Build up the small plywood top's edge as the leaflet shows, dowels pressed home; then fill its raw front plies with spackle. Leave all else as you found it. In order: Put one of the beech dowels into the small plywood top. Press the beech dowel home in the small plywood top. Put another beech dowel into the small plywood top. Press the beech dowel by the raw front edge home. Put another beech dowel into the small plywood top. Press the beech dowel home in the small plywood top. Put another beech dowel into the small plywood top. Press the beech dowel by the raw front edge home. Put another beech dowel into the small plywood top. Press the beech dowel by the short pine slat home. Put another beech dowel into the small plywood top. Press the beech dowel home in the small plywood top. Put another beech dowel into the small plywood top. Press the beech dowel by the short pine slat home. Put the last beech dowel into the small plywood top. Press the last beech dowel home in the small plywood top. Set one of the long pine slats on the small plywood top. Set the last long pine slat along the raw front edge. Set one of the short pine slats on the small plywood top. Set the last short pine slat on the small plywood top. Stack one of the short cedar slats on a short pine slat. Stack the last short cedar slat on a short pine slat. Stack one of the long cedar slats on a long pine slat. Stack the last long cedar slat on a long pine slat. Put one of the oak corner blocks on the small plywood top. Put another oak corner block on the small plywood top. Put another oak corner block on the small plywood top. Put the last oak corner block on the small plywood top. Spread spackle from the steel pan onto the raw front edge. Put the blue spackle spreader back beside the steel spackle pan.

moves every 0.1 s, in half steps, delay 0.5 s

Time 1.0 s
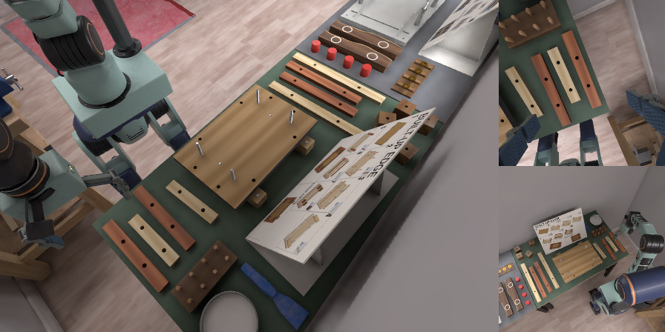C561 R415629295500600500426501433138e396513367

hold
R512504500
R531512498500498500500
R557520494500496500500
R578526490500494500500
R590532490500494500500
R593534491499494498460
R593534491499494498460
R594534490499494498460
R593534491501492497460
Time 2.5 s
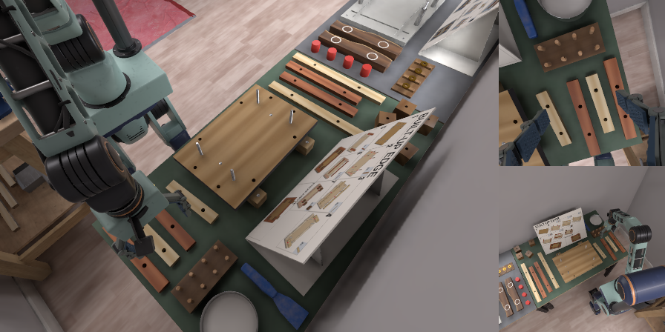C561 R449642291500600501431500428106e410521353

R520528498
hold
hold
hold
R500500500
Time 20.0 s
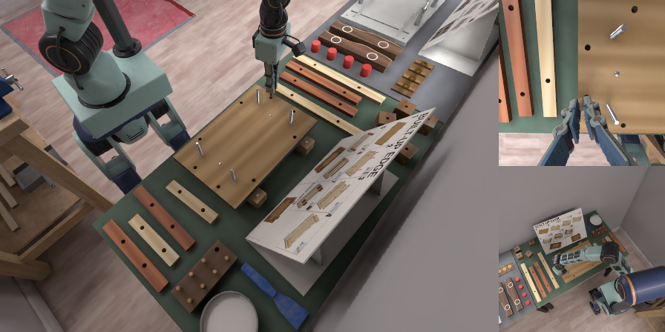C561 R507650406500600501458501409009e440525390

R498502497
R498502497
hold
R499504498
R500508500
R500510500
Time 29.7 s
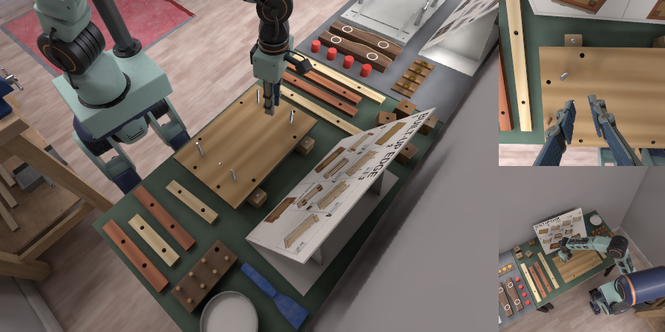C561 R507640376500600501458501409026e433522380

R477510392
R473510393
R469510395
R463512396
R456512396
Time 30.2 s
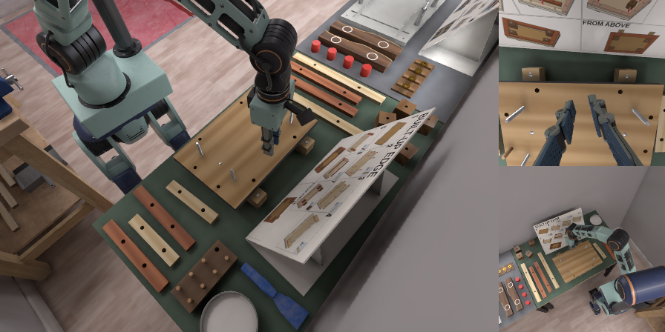C561 R505643345500600501458501409026e434525368

R452510401
R448512403
R447514404
R448520405
R449526412
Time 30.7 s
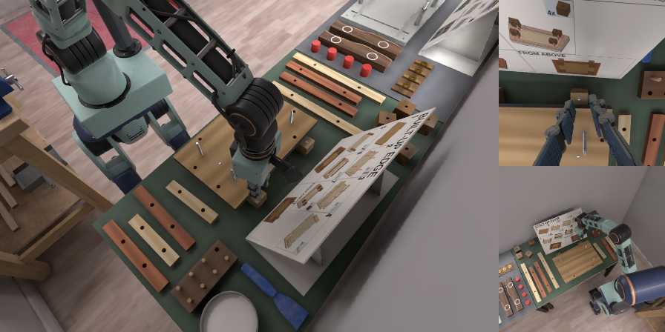C561 R497646316500600501458501409026e433530356

R461534432
R476536456
R490522480
R497506495
hold
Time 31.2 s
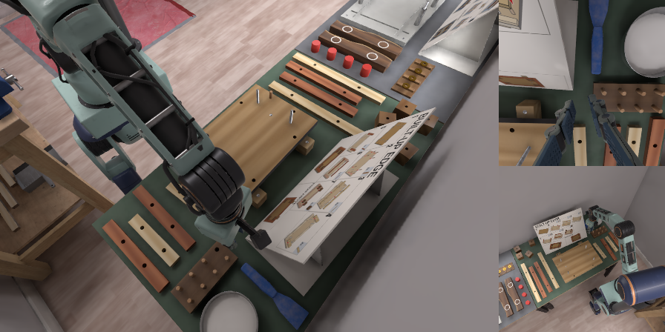C561 R483650290500600501459501409026e429535343

hold
R501516502
R502530503
R502534503
R501526502
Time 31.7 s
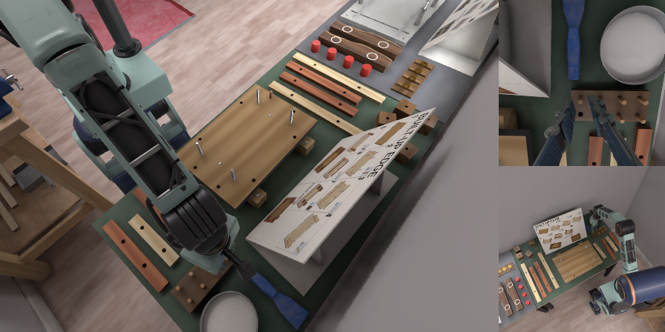C561 R478656282500600501459501409026e428540336

R500516500
R500508500
R500504500
hold
R500500500500500500474
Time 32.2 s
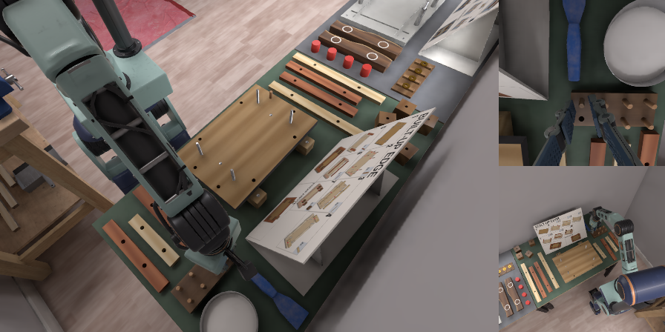C561 R478661282500600501459501409026e429542335

hold
hold
hold
hold
hold
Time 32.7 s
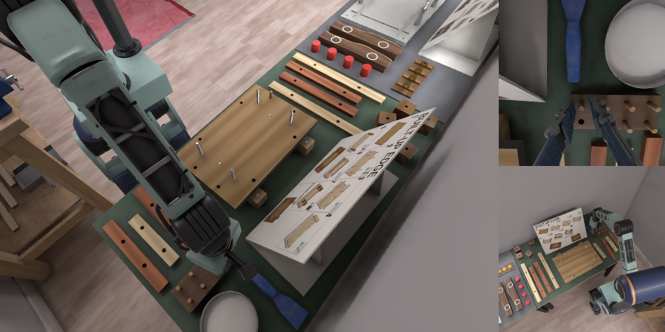C561 R478663282500600500459501409026e429543335

hold
hold
R500478500
R502454503
R508430521
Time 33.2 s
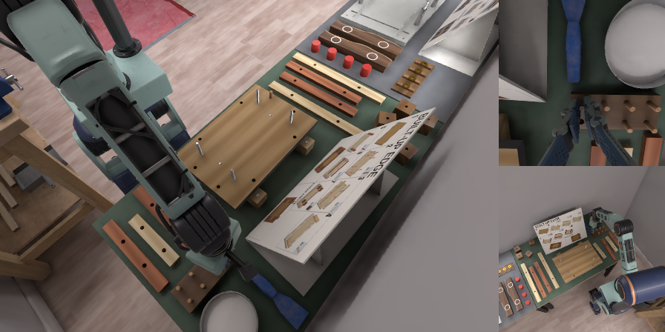C561 R478663282500600500459501409009e429543335

R514424543
R524438567
R530460585
R533478594
R534488599
R530492601
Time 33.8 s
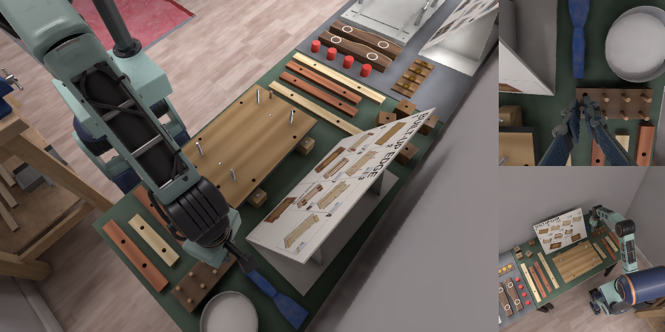C561 R480652285501600500459501409009e427538338

R526494601
R520494603
R515494606
R510494606
R505496605
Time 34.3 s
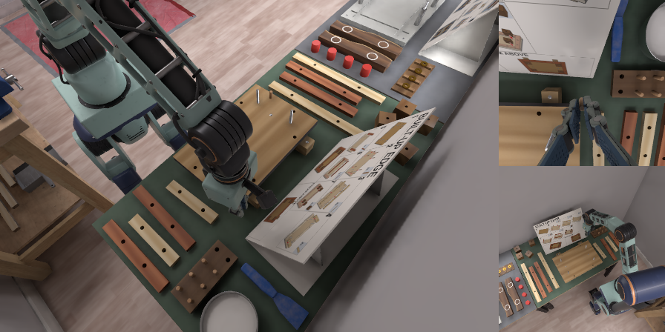C561 R488644309500600500458500409009e427528352

R499496603501500502500
R495494604
R490494604
R488496603
R486496604
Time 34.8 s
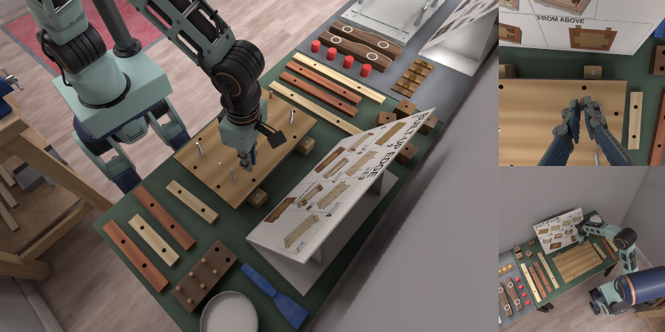C561 R492642337501600500458500409009e426522365

R483496604
R480498603
R480500603
R482506602
R484516594
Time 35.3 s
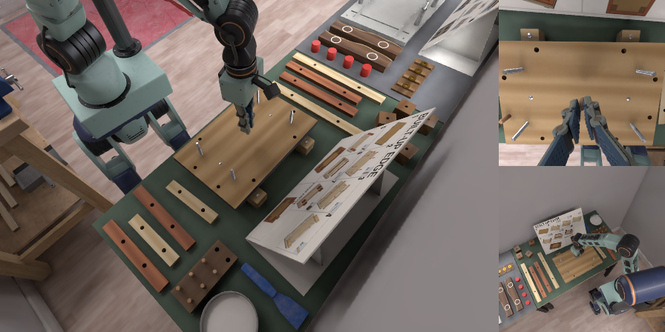C561 R489641365500600500458500409009e422517377

R489530560
R496540524
R499528505
R500510500
hold
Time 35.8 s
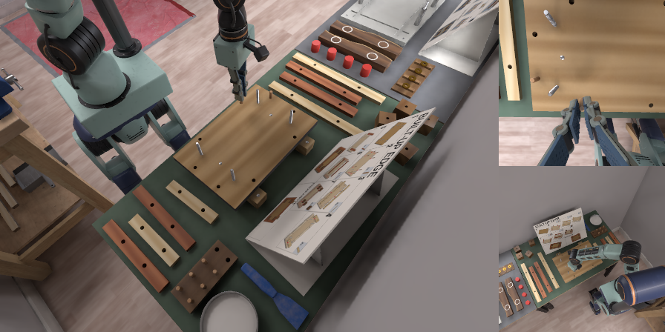C561 R484641393500600500458500409009e418514386

hold
R502504499
R501508497
R500510500
R500508500
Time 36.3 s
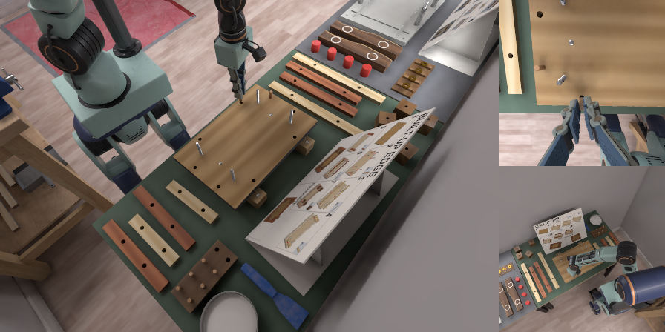C561 R483647399500600500458500409009e422516388

R500508500
R500510500
hold
hold
hold
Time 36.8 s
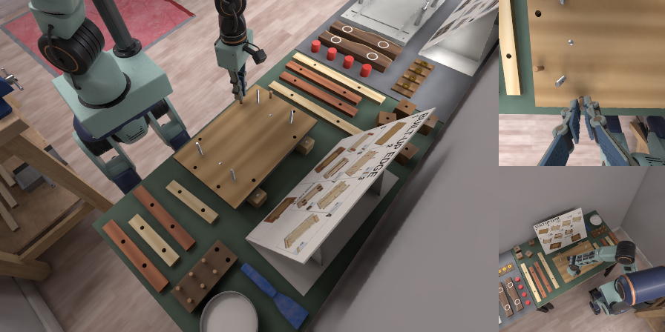C561 R483649399500600500458500409009e423516388

R500506500
R500508500500500500510
R500508500500500500506
hold
hold
R500496500
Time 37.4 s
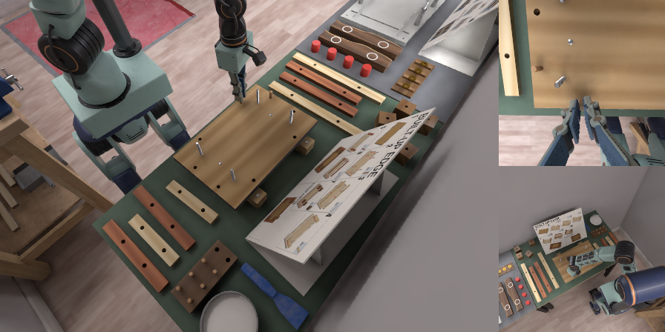C561 R483650398500600500458500409009e424517388

R499484498
R497472499
R498478501
R500490500500500500485
R502500499
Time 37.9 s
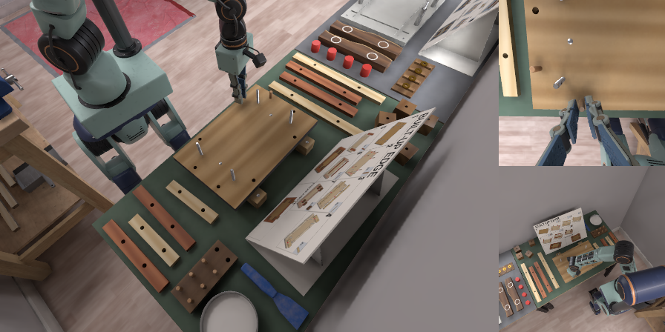C561 R483652398500600500458500409015e425517388

R500502500
R500508500
R500516500
R498520501
R498524501
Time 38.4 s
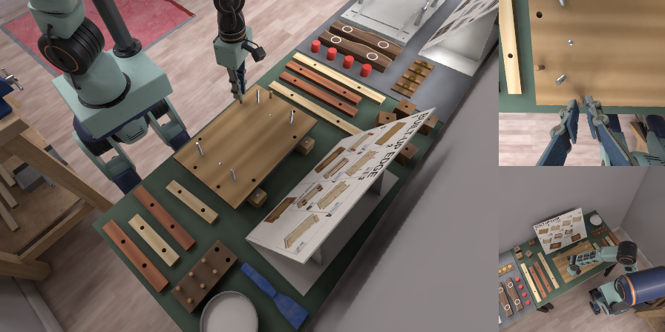C561 R483647398500600500458500409011e421515388

R497526499
R499524498
hold
R499520498
R499510498
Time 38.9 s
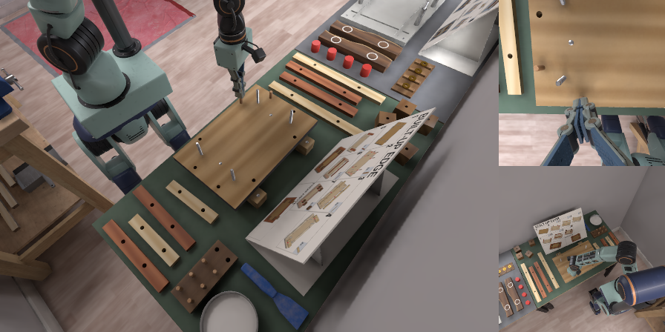C561 R483649399500600500458500409000e422516388

R499496498500500500520
R499486498500500500500
R498478501
R500484500
hold
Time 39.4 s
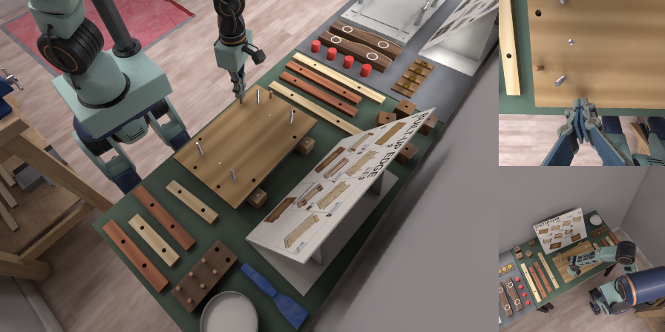C561 R483649399500600500458500409000e423516388

hold
hold
hold
hold
R499480491
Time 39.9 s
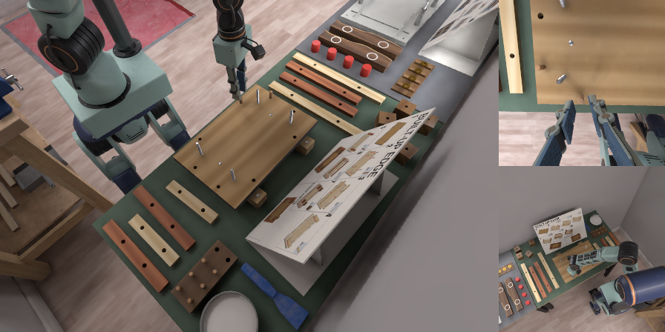C561 R483646398500600500458500409026e420515388

R496462474
R489462439
R485474409
R483484391
R482490389
R482496392498500501500
R482498389
